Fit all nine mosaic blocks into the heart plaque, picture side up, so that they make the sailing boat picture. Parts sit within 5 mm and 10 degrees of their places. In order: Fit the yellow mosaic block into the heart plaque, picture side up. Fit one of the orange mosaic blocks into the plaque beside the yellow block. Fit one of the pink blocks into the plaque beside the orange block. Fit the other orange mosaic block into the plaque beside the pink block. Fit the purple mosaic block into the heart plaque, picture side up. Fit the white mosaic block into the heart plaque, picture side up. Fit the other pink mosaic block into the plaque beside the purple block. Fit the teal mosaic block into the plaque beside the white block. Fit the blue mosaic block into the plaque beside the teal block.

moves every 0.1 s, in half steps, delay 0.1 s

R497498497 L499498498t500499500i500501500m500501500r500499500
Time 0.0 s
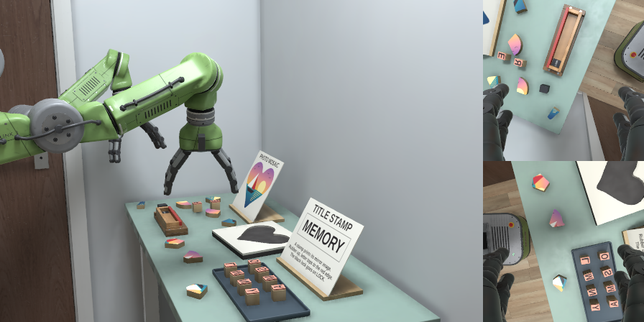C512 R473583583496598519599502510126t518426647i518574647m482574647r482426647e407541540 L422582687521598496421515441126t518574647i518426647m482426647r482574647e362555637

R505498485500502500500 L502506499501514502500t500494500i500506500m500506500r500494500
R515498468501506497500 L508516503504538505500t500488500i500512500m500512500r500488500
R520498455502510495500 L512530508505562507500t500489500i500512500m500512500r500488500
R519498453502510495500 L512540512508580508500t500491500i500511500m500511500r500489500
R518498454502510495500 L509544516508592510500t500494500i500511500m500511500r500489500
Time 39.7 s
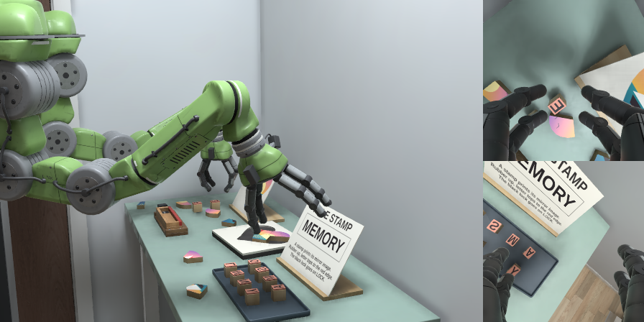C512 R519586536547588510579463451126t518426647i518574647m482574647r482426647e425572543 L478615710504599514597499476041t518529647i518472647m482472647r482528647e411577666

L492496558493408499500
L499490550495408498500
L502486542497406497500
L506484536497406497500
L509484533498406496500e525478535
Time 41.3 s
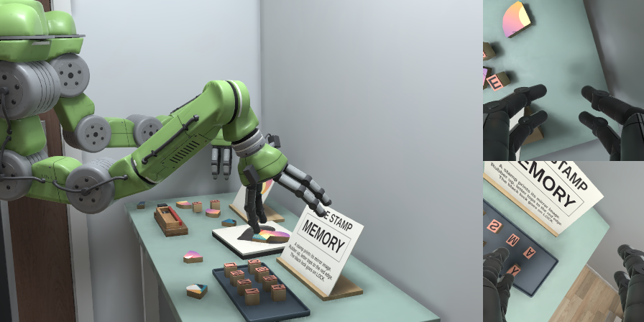C512 R519586536547588510579463451126t518426647i518574647m482574647r482426647e425572543 L480611734496600500509500600041t518529647i518472647m482472647r482528647e425568686

B501487508
B503473516
B504459524
B505449530
B505442534
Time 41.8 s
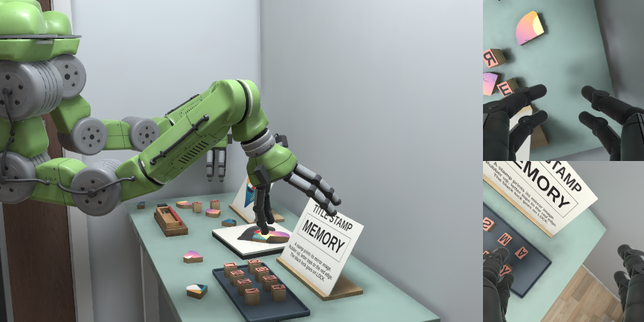C512 R525586531546588513582463457126t518426647i518574647m482574647r482426647e432572531 L474611726496600500502500600041t518529647i518472647m482472647r482528647e422568674

B506440535
B506442534
L498502505 B505448531
B504457526
B503469520
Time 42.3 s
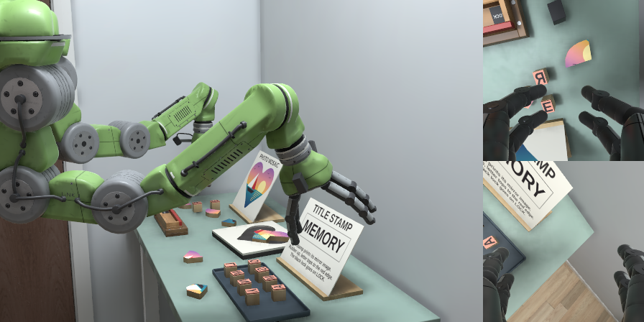C512 R538586521544588518587463466126t518426647i518574647m482574647r482426647e443571514 L465610710496600500491500600041t518529647i518472647m482472647r482528647e419568655

B502482511
hold
hold
hold
hold
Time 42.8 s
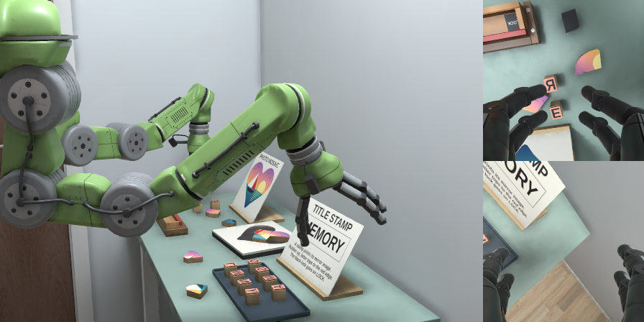C512 R541586521544588519587463468126t518426647i518574647m482574647r482426647e448571509 L463611707496600500488500599041t518529647i518472647m482472647r482528647e419568649

hold
hold
L480500508499498513500
L459506526497496529500
L442516537494488542500
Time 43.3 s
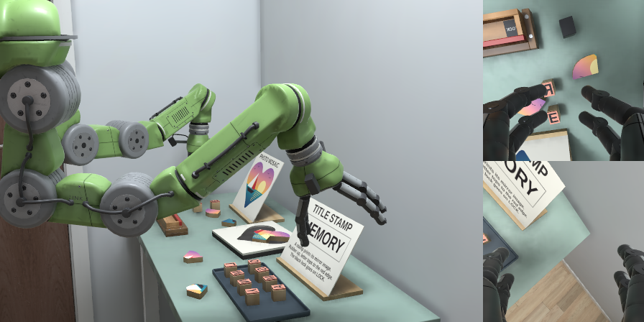C512 R541586520544588519587463468126t518426647i518574647m482574647r482426647e448572509 L460611708490599499487500599041t518529647i518472647m482472647r482528647e419567649

L438524539491480547500e533442553
L455532527495482535500e526462541
L479534511500490515500
L491524499
L497504497
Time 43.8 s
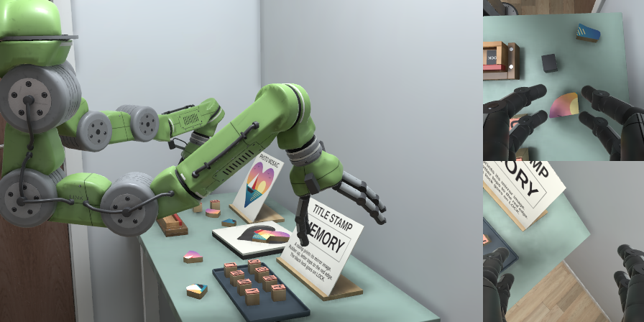C512 R541586521544588519587463468126t518426647i518574647m482574647r482426647e448572509 L449619715463593490475500597041t518529647i518472647m482472647r482528647e425558659

hold
L498498496500500500500
hold
hold
hold
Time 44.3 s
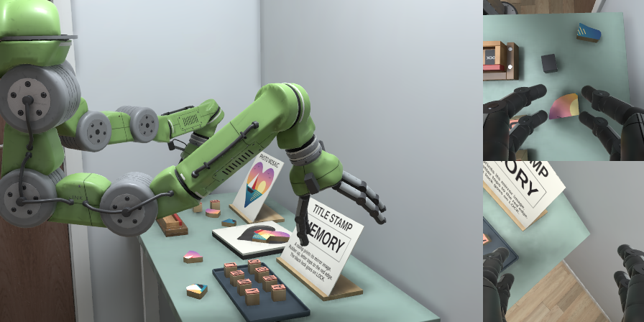C512 R541586521544588519587463468126t518426647i518574647m482574647r482426647e448572509 L449619715464593491475500597041t518529647i518472647m482472647r482528647e425559659

hold
hold
L498496496
hold
L498498496
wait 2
L497512499
L496526502
